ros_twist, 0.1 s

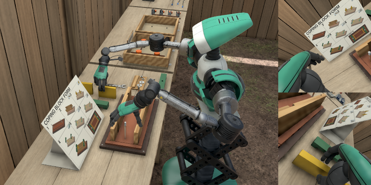R 625 -223 72, 0 -1 -100, 27 96 0, 35, tips 15 22 124, 24 72 126, 6 72 125, -10 40 66, -21 39 59. L 496 374 281, 0 0 -100, -97 25 0, 96, tips 15 12 123, 21 -106 124, 4 -106 125, -13 -107 122, -28 -104 102. Base. Camera 526 1413 1148, -6 -82 -56, -100 6 3

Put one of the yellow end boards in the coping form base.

right_twist: {linear: {x: 0.003, y: -0.002, z: -0.005}, angular: {x: 0.00, y: 0.00, z: 0.00}}
right_gripper: {position: 0.035}
right_thumb: {thumb_x: 0.000, thumb_y: 0.000, thumb_z: 0.000}
right_index: {index_x: 0.000, index_y: 0.000, index_z: 0.000}
right_middle: {middle_x: 0.000, middle_y: 0.000, middle_z: 0.000}
right_ring: {ring_x: 0.000, ring_y: 0.000, ring_z: 0.000}
right_little: {little_x: 0.000, little_y: 0.000, little_z: 0.000}
left_twist: {linear: {x: 0.000, y: 0.000, z: 0.000}, angular: {x: 0.00, y: 0.00, z: 0.00}}
left_gripper: {position: 0.096}
left_thumb: {thumb_x: 0.000, thumb_y: 0.000, thumb_z: 0.000}
left_index: {index_x: 0.000, index_y: 0.000, index_z: 0.000}
left_middle: {middle_x: 0.000, middle_y: 0.000, middle_z: 0.000}
left_ring: {ring_x: 0.000, ring_y: 0.000, ring_z: 0.000}
left_little: {little_x: 0.000, little_y: 0.000, little_z: 0.000}
cmd_vel: {linear: {x: 0.000, y: 0.000}, angular: {z: 0.00}}
